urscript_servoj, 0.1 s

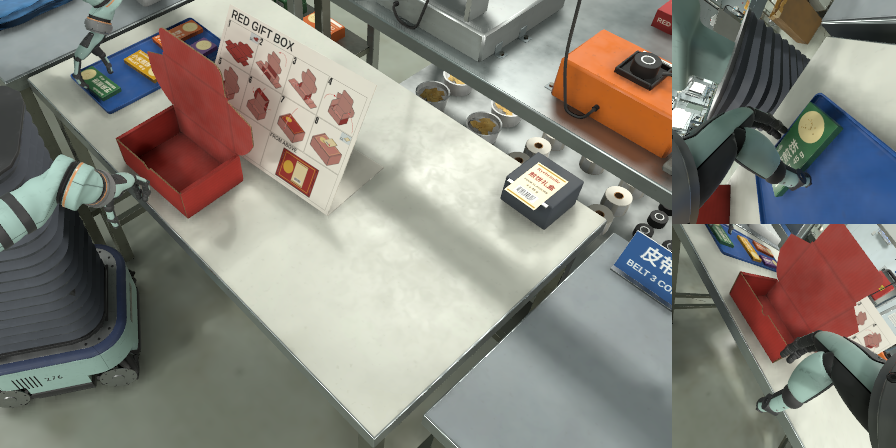R joints 14 80 -13 119 108 -64 -2, 410 -311 932, 0 0 -100, 64 77 0, 63, tips 12 1 105, 18 76 106, 4 77 105. L joints 28 67 -40 112 133 -98 -83, 315 251 828, 11 -17 -98, 83 56 -1, 62, tips 13 -2 105, 18 -77 106, 4 -77 105. Torso joints 254. Base. Camera 636 -1170 1870, 13 61 -78, 98 -22 -1
servoj([0.2439, 1.3954, -0.2189, 2.0697, 1.8804, -1.1157, -0.0381]) # right
rq_move(55) # right
set_thumb([0.012, 0.001, 0.105]) # right
set_index([0.018, 0.076, 0.106]) # right
set_middle([0.004, 0.077, 0.105]) # right
servoj([0.4928, 1.1767, -0.7049, 1.9493, 2.3282, -1.7061, -1.4442]) # left
rq_move(58) # left
set_thumb([0.013, -0.002, 0.105]) # left
set_index([0.018, -0.077, 0.106]) # left
set_middle([0.004, -0.077, 0.105]) # left
set_torso([0.254])
set_base([0.000, 0.000, 0.0000])

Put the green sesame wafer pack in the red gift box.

servoj([0.2449, 1.3949, -0.2200, 2.0690, 1.8803, -1.1163, -0.0379]) # right
set_index([0.018, 0.077, 0.106]) # right
set_middle([0.004, 0.076, 0.106]) # right
servoj([0.5009, 1.1735, -0.7051, 1.9193, 2.3352, -1.7179, -1.4610]) # left
rq_move(56) # left
set_index([0.017, -0.077, 0.105]) # left
set_middle([0.003, -0.077, 0.105]) # left
set_base([0.000, 0.000, -0.0003])
